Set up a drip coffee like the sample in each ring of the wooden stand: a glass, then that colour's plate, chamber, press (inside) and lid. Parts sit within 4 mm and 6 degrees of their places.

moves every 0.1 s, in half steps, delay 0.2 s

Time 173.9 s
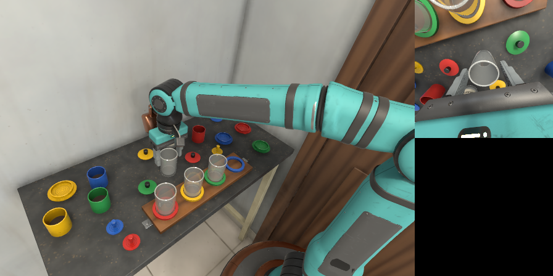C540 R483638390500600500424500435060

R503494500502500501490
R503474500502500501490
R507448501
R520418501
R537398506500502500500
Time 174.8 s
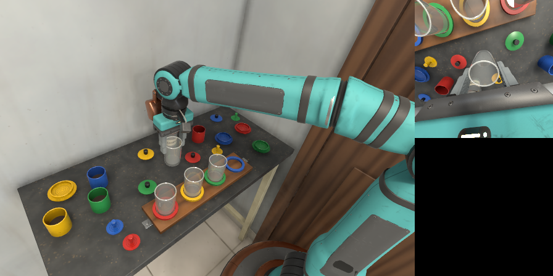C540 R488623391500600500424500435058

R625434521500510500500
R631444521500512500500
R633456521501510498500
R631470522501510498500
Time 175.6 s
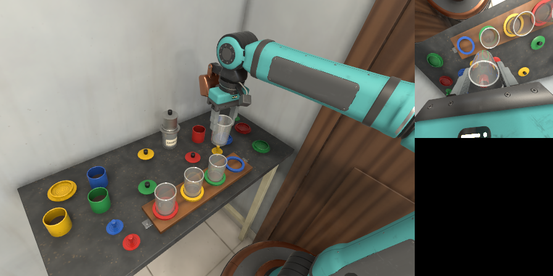C540 R526604398499600500417499444058

R557582510
R541596506500504500500
R524590503
R514572499
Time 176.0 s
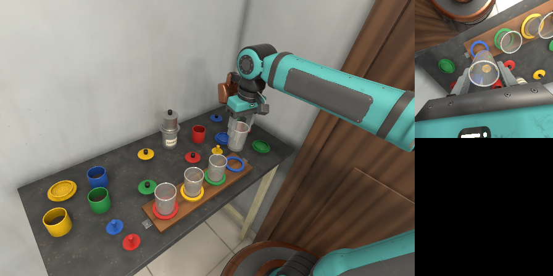C540 R539613400500600500415500448058

R505544499
hold
hold
hold
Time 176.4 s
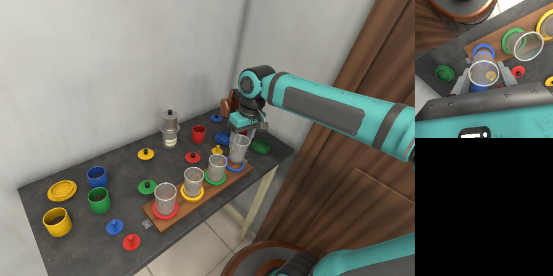C540 R542626401500600500414500449058

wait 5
R499498497
hold
hold
hold
R501508498
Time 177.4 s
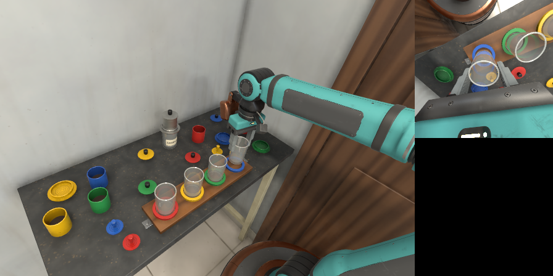C540 R542627401500600500414500449058

R501518498
R501526498
R501526498
R501522498
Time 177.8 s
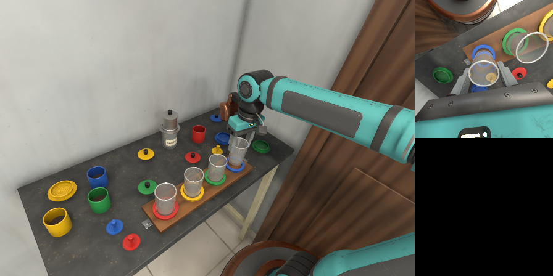C540 R542629401500600500414500449058

R501518498
R501514498
R501510498
hold
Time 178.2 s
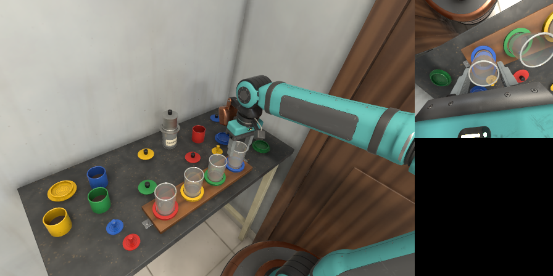C540 R542633401500600500414500449058

hold
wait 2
R501498498500500500516
hold
hold
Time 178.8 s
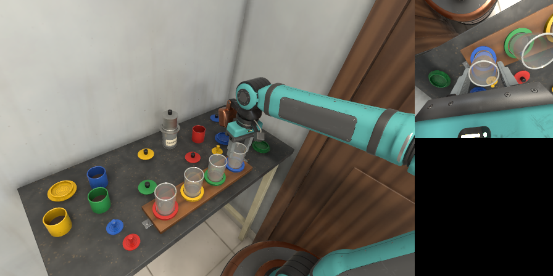C540 R542634401500600500414500449058

hold
R501486498
R501464498
R504438500
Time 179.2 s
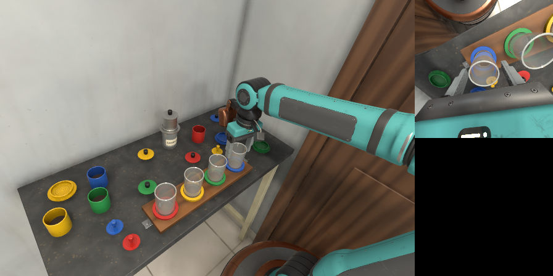C540 R542634401500600500414500449074

R509418505
R517418515
R529432526
R544460540
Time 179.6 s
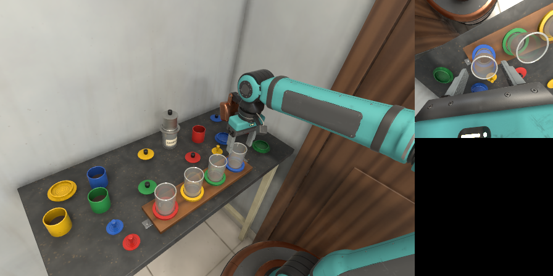C540 R542626401500600500414500449074

R556490554
R566520565501500498500
R574544575
R581562579
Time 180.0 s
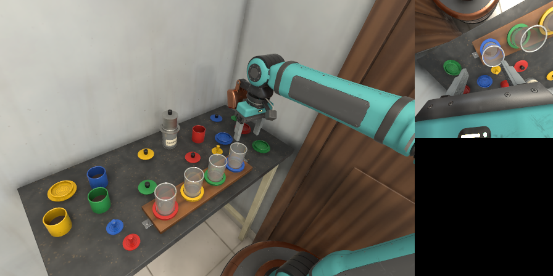C540 R548618407499600500414499449074

R585574581
R583580580
R580580576
R567576563
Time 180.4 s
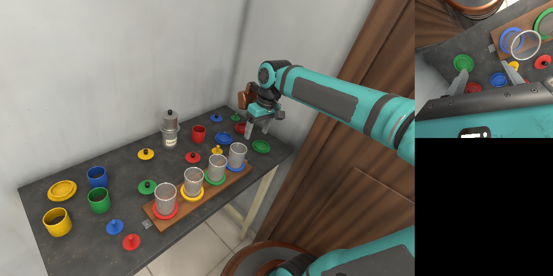C540 R560627420500600500414499449074

R549566546
R529550526
R514528511
hold
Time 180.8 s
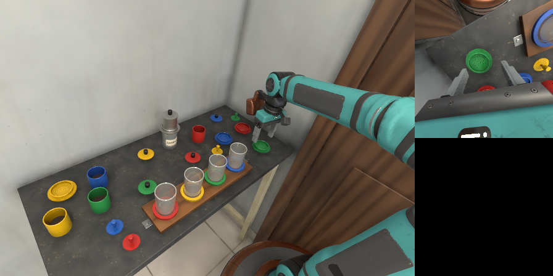C540 R571639431500600499414499449074

hold
hold
hold
hold
hold
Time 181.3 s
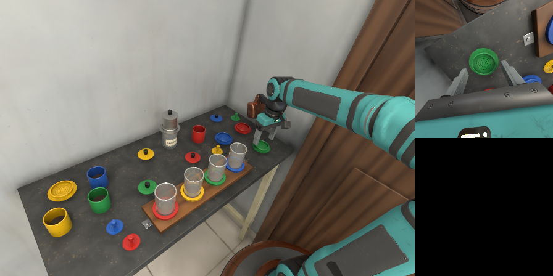C540 R573643432500600500414500449074

R501512498
R501524498
R501532498
R501530498
R501524498
R501516498
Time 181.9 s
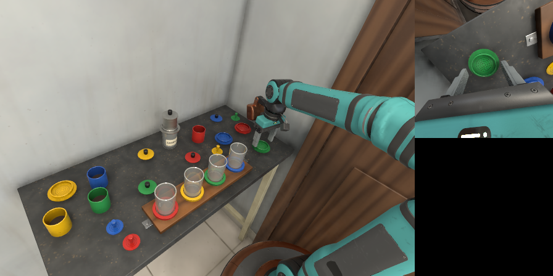C540 R573646432500600500414500449074

hold
hold
hold
hold
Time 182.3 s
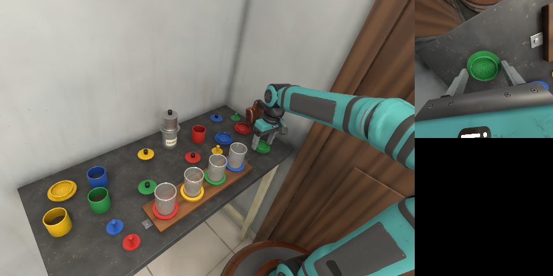C540 R573650432500600500414500449074

R500498500500500500460
R500498500500500500460
R501498498500500500460
R499498497500500500490
R499486497500500500490
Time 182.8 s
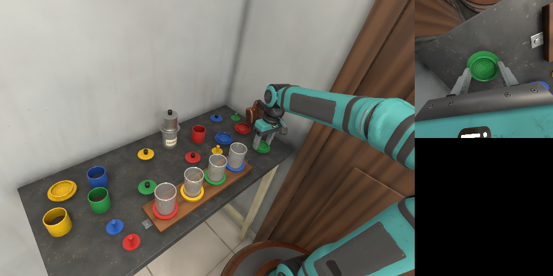C540 R573650432500600500414500449059

R498466496500500500490
R489438487
R474414470
R454402452
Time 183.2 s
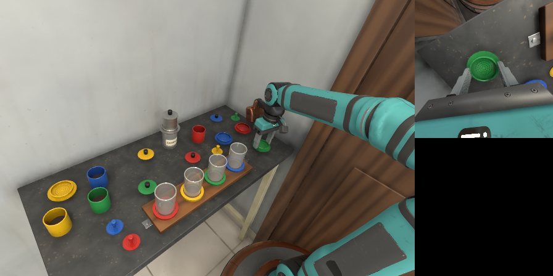C540 R573647432500600500414500449059

R439402438
R428408429
R424414424
R420420419
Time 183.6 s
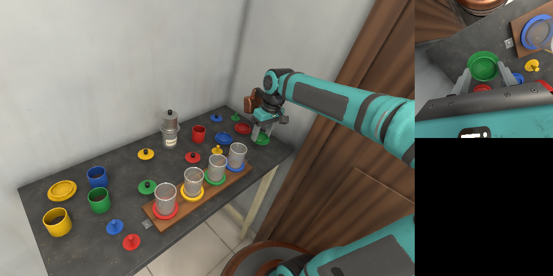C540 R566632425501600500414501449059

R415428416
R411440412
R408452408
R405468406
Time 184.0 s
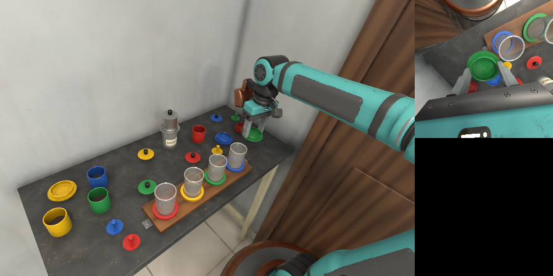C540 R552620412501600500414501449059

R403484405
R406498404
R407508407
R422518420
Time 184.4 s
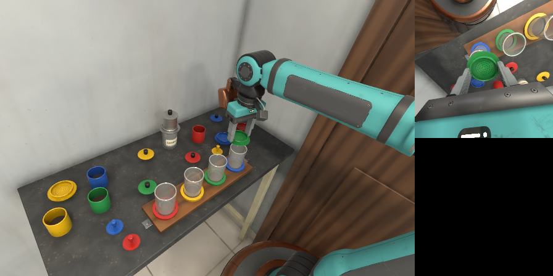C540 R537615397501600501414501449059

R443528440
R466528463
R484518481
hold
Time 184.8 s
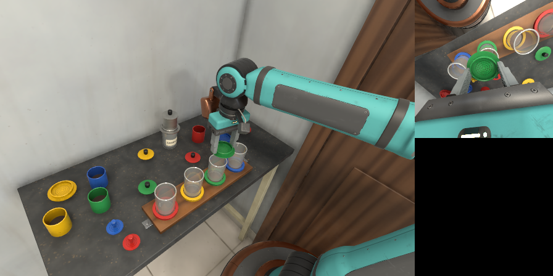C540 R525617386501600500414501449059

hold
hold
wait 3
R501510498
R501520498
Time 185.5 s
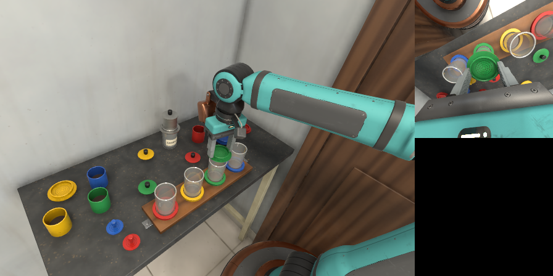C540 R523619384500600500414500449059

R501526498
R501526498
R500522500
R501518498
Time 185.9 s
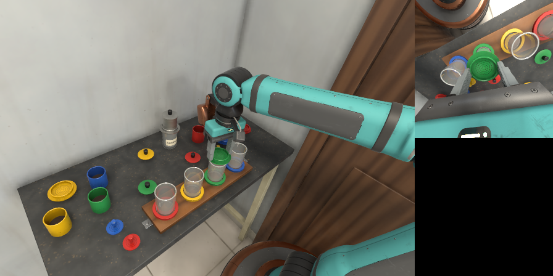C540 R523623384500600500414500449059

R501514498
R501510498
hold
hold
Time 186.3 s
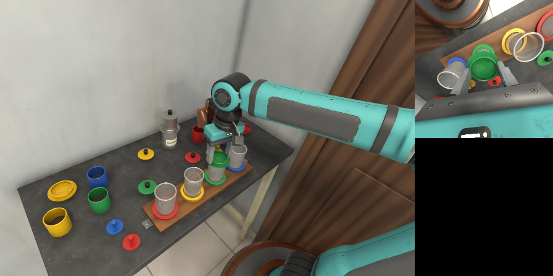C540 R523626384500600500414500449059

hold
hold
R501500498500500500515
hold
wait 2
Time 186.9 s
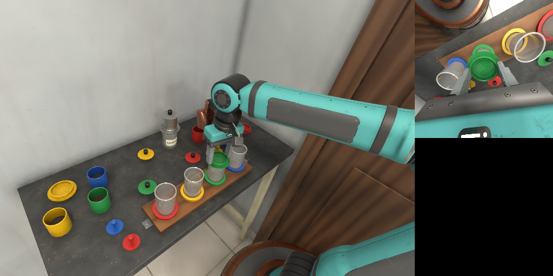C540 R523627384500600500414500449059

R502486501
R502468504
R507456520
R510458546
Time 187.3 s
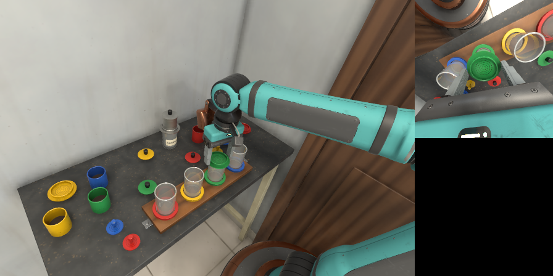C540 R523626384500600500414500449074

R518476576
R522500604
R524518619
R526528628
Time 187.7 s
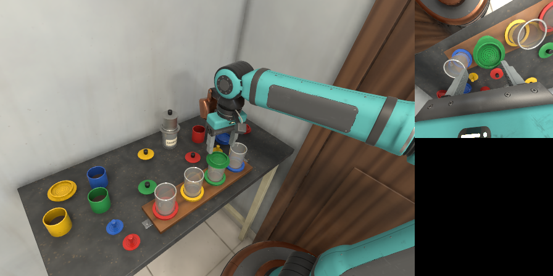C540 R525621392500600500414500449074

R528534629
R529534631
R530536630
R528540624
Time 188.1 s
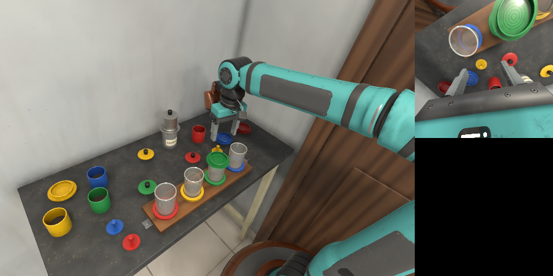C540 R529625413500600499414500449074

R526550613
R521562594
R516568568
R510566538
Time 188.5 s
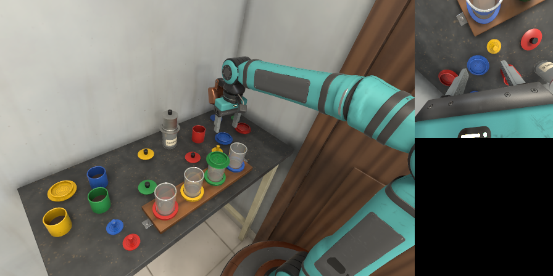C540 R533632433500600499414500449074

R506550517
R503528507
hold
hold
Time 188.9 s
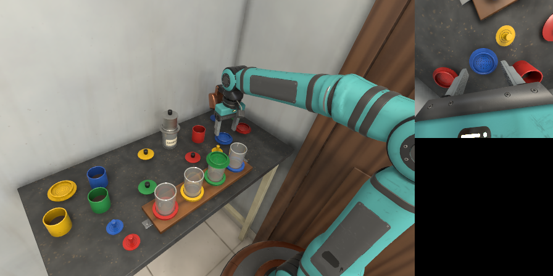C540 R534642439500600499414500449074

hold
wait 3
R501510498
R499522497
R499530497
